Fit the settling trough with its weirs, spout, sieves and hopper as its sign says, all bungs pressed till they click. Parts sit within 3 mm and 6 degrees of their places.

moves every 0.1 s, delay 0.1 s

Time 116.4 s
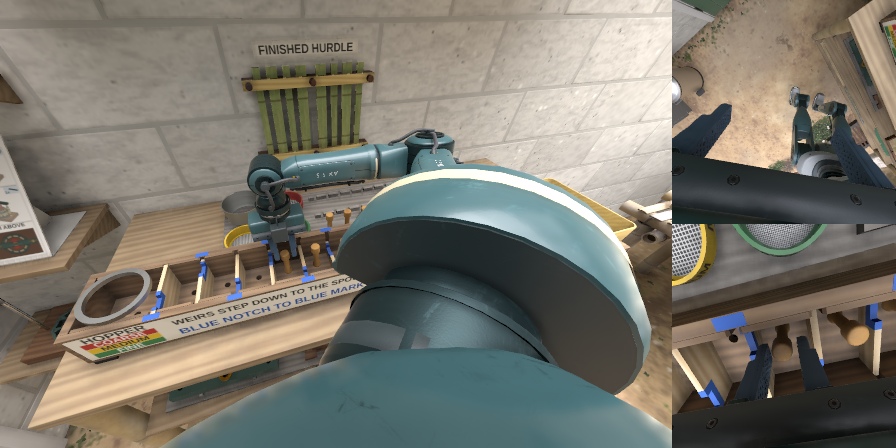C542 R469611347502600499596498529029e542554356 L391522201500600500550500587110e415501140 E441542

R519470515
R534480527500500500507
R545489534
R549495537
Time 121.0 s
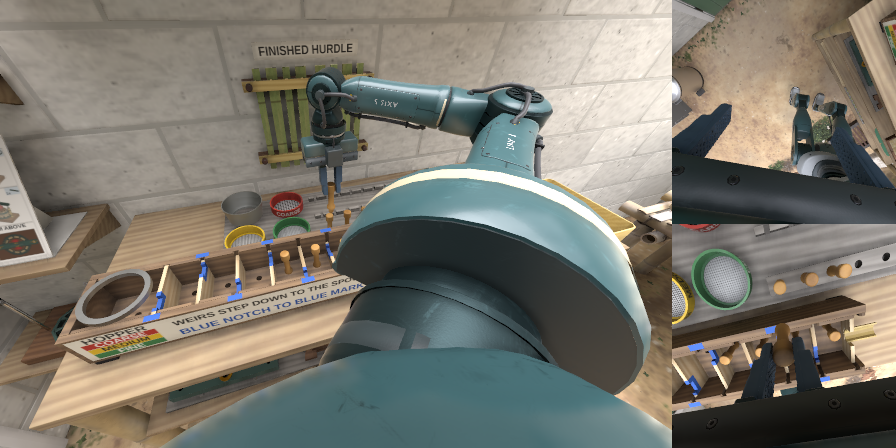C542 R494583369502600500596498529020e566535347 L391523201500600500550501587110e415502139 E441542

R446500465
R446500465e443531517
R446502465499500500500e441519512
R447505465e444504509
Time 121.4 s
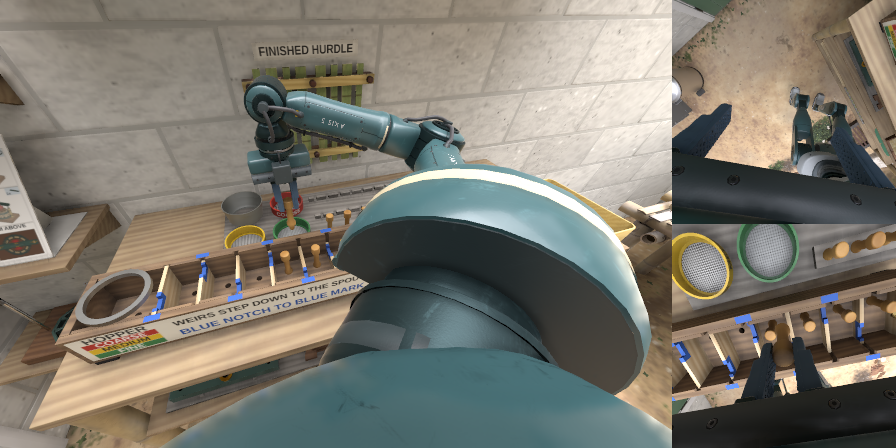C542 R471583354503600500596497529020e544550356 L391523201500600500550501586110e415502139 E441542

R452511469e452497505
R460518474500500500500e461502501
R477530484
R492538494
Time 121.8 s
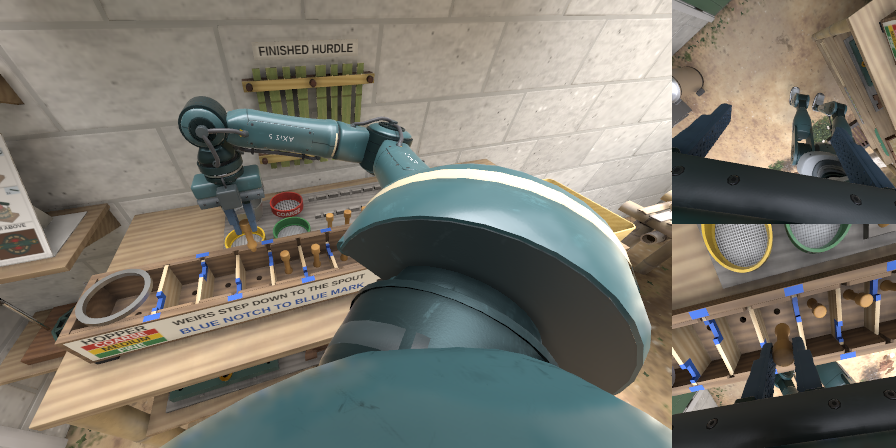C542 R451591341504600500596496529020e520552358 L391523201500600500550500587110e415501140 E441542

R500535500
R501525501
R501512500
R500504500
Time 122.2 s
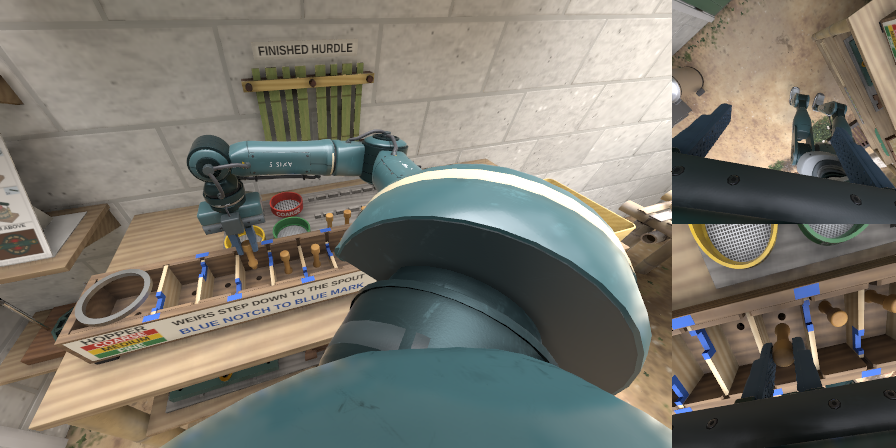C542 R451602341503600499596497529020e522556357 L391523201500600500550500587110e415501139 E441542

hold
hold
R501503500
R501508500
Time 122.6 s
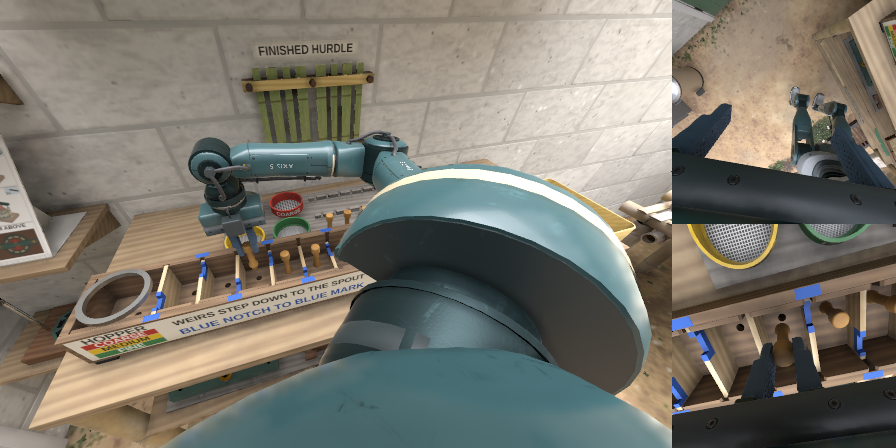C542 R451603341503600499596497529020e522556357 L391523201500600500550500587110e415501139 E441542

R501515500
R501519500
R500520500
R500520500
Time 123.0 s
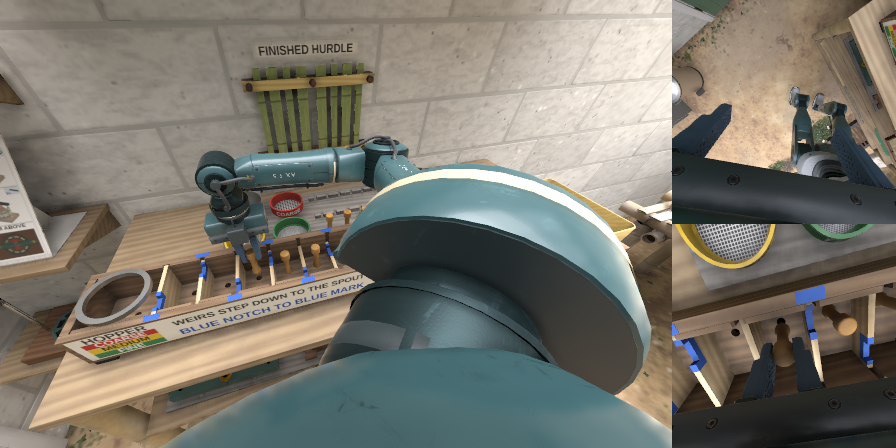C542 R451610341503600499596497529020e523559357 L391523201500600500550500587110e415501139 E441542

R500519500
R500518500
R501518500
R501518500
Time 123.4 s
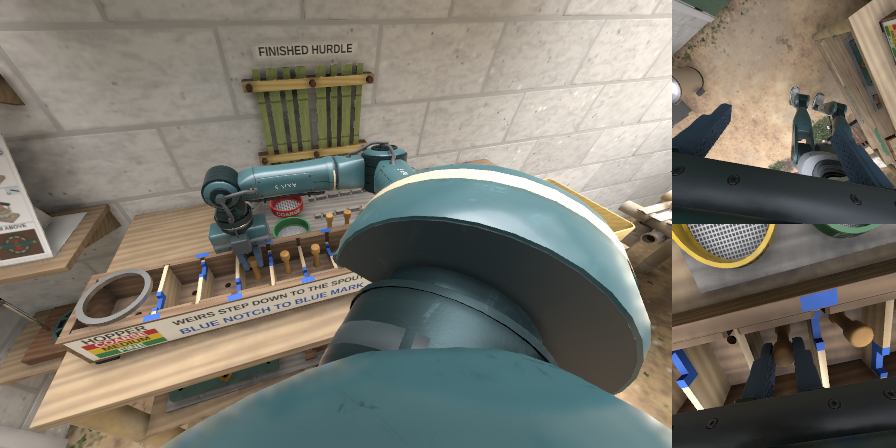C542 R451615342503600500596498529020e522561357 L391523201500600500550500586110e415502140 E441542

R502520500
R502519501
hold
hold
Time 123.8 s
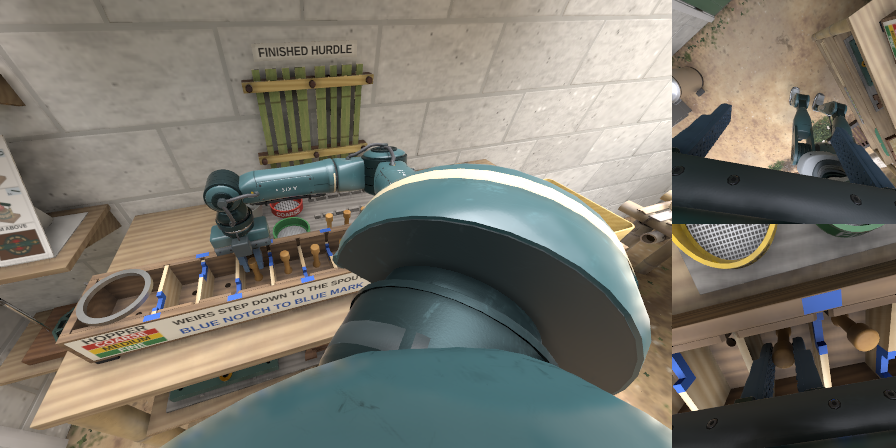C542 R450617342502600500596498529020e522561357 L391523201500600500550500587110e415502140 E441542

R502516500
hold
R502515500
R502508500
R502501500499500499510
R502500500499500499509
R501499500500500499500
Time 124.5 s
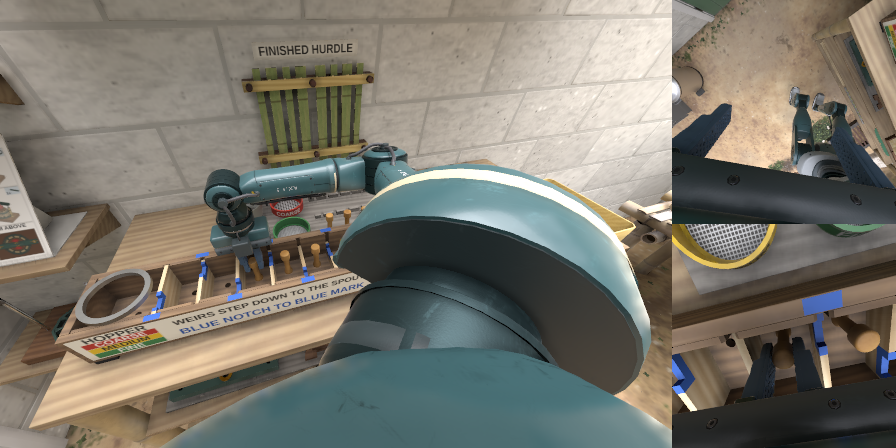C542 R451617341502600499596498529027e524561356 L391523201500600500550500587110e415501139 E441542

hold
R500498500
R500491500
R500481501
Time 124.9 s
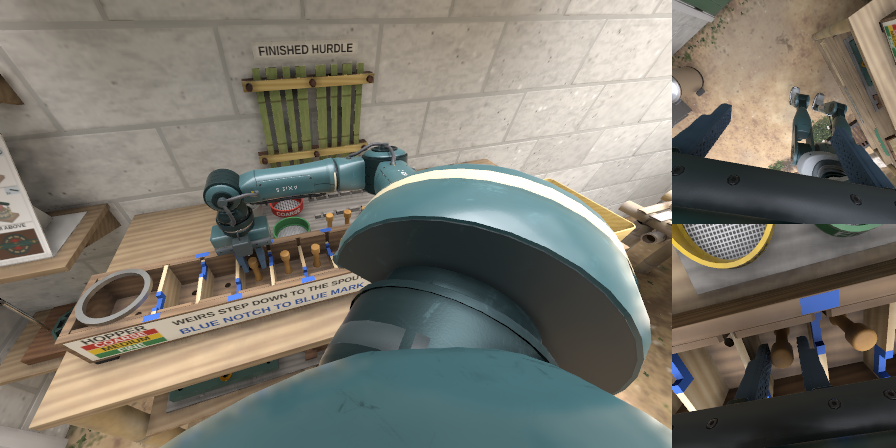C542 R451616341503600500596497529029e523561356 L391523201500600500550500587110e415501140 E441542

R502470502
R508466506
R523471517
R539481528500500500507
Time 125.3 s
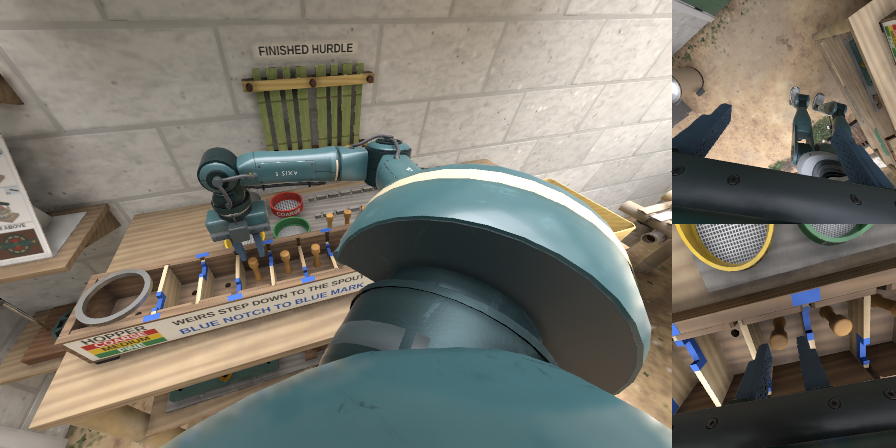C542 R454603343503600500596497529029e528555358 L391523201500600500550500587110e415501140 E441542

R549490535
R553496538500500501500
R554499539
R554499538
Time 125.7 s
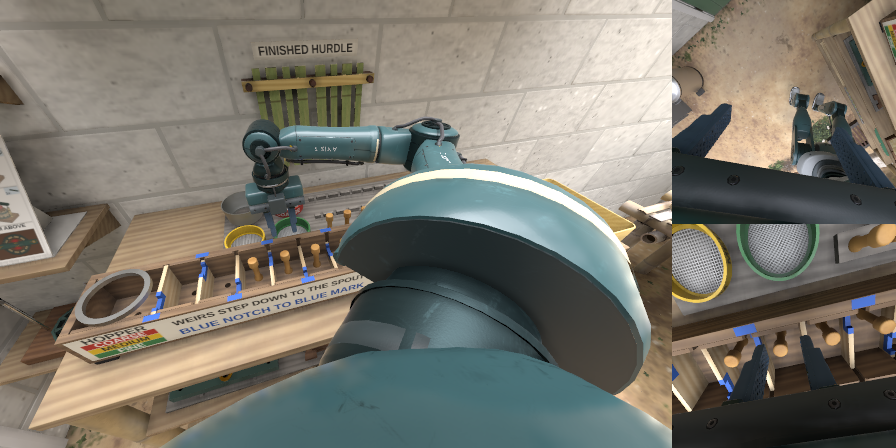C542 R472600356502600500596498529036e546549356 L391523201500600500550500587110e415501139 E441542

R553500538
R553500538
R553501539
R553502538500500501500e524484483
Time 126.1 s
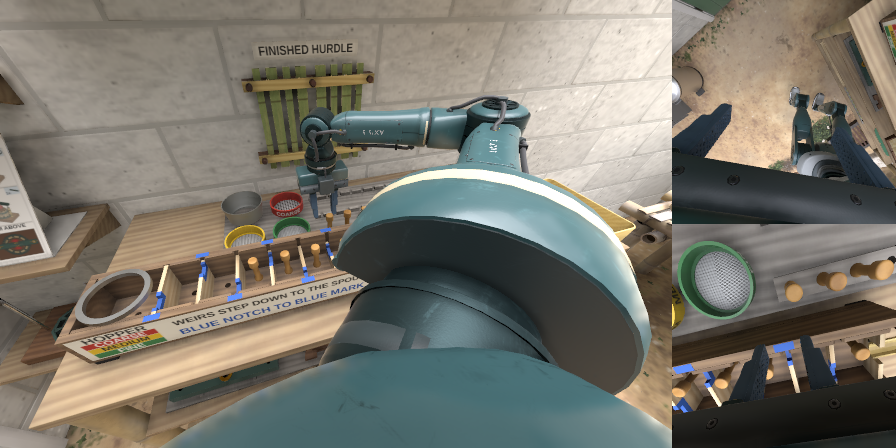C542 R498599375502600499596499529036e567536346 L391523201500600500550500587110e415501139 E441542

R551508536e518489486
R545514532e512493490
R531518521501499500500
R515517511
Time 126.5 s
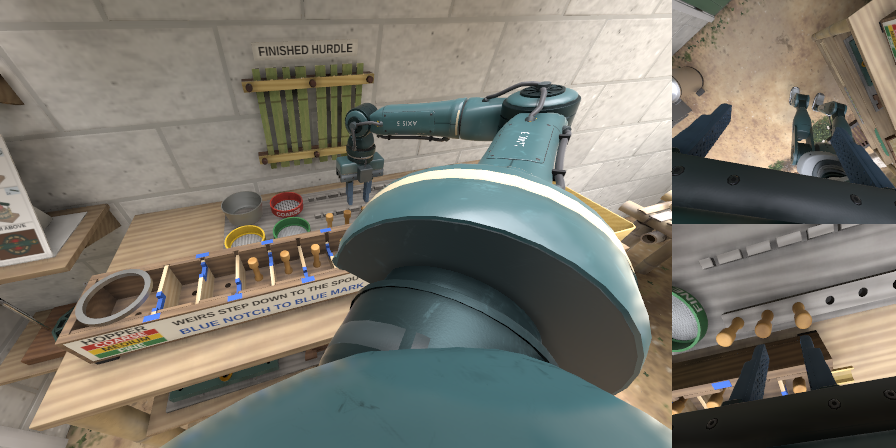C542 R518604389500600499596500529036e573532342 L391523201500600500550500587110e415502139 E441542

R506511504
hold
hold
hold
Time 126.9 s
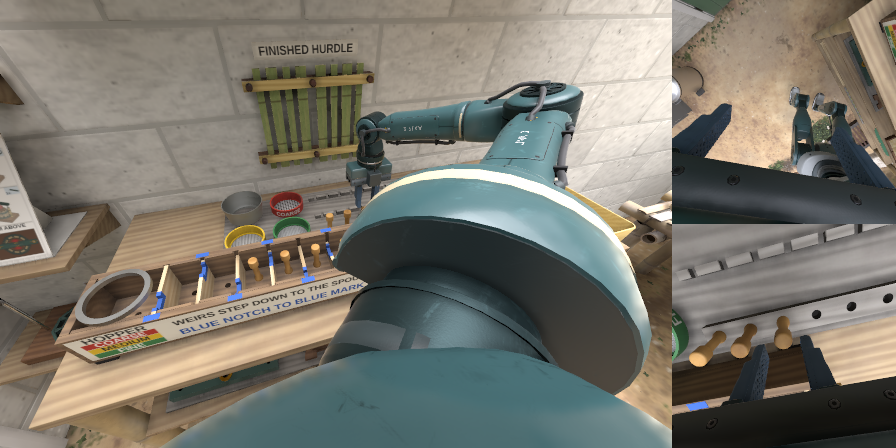C542 R521608391500600500596500529036e573532342 L391523201500600500550500587110e415501139 E441542

R500509500
R500518500
R500522500
R500520499500500499464
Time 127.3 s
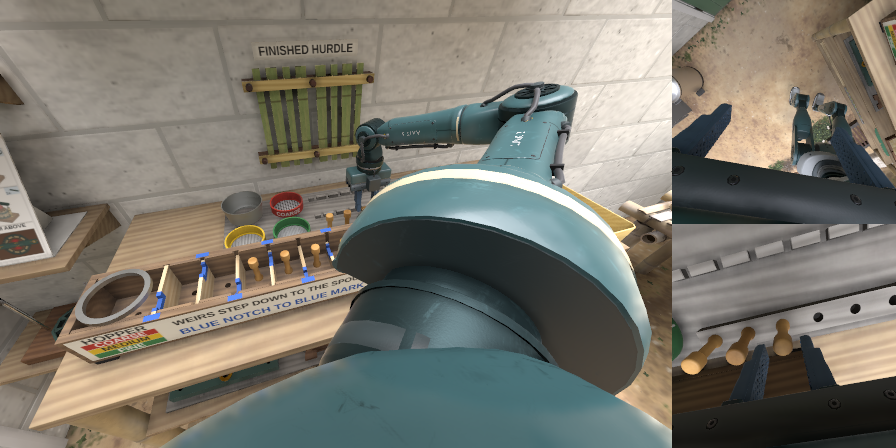C542 R521612391500600500596500529036e572533342 L391523201500600500550500587110e415501139 E441542

R500512499
R500503500500500500500
hold
R500500500
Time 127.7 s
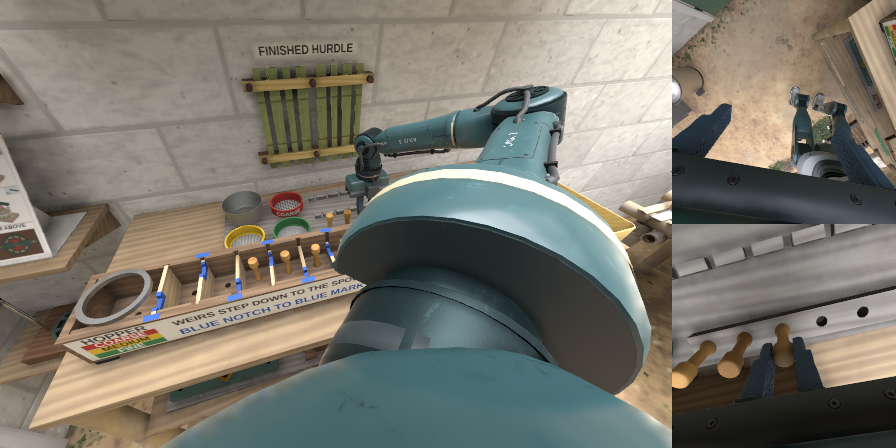C542 R521617391501600500596499529020e571534344 L391523201500600500550500587110e415501139 E441542

hold
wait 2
R500491500
R500479500
R500461500
